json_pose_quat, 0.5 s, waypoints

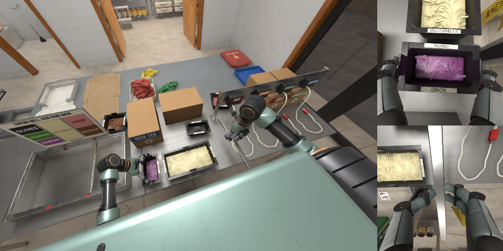R 337 -340 1111, 0 0 -100, 0 -100 0, 14, tips 0 -16 144, 12 15 145, -12 15 145. L 379 132 941, -2 -51 -86, -100 4 0, 126, tips 0 84 140, 12 -82 142, -12 -84 140. Base. Camera 119 -24 1689, 53 -17 -83, -31 -95 0
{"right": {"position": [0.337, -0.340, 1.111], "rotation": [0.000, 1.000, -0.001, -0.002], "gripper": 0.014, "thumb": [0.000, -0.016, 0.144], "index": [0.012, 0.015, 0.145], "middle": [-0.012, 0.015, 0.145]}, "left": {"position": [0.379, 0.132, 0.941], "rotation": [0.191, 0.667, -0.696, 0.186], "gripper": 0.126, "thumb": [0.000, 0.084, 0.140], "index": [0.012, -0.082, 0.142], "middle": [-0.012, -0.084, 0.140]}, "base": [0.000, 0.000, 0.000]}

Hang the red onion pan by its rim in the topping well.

{"right": {"position": [0.338, -0.340, 1.112], "gripper": 0.000, "thumb": [0.000, 0.004, 0.134], "index": [0.012, -0.002, 0.138], "middle": [-0.012, 0.000, 0.139]}, "left": {"position": [0.392, 0.146, 1.000], "rotation": [0.175, 0.731, -0.627, 0.203], "thumb": [0.000, 0.069, 0.146], "index": [0.012, -0.069, 0.147], "middle": [-0.012, -0.071, 0.146]}}
